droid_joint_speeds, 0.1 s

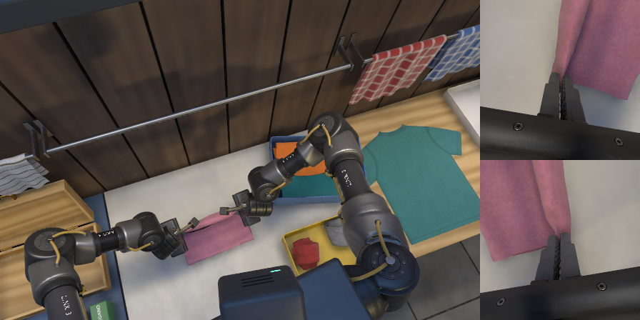R joints 72 24 -124 107 -36 -41 69, 435 -139 80, 29 17 -94, 96 -3 29, 4. L joints 70 16 -119 101 -43 -40 71, 445 74 79, 29 -18 -94, -96 3 -30, 4. Torso joints 882. Camera 111 13 1284, 37 -18 -91, -42 -91 0

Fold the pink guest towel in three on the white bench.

[-0.30, 0.06, 0.07, 0.15, 0.14, -0.61, -0.25, 1.00, -0.18, 0.00, -0.18, 0.20, 0.29, -0.62, -0.11, 1.00, -0.001]
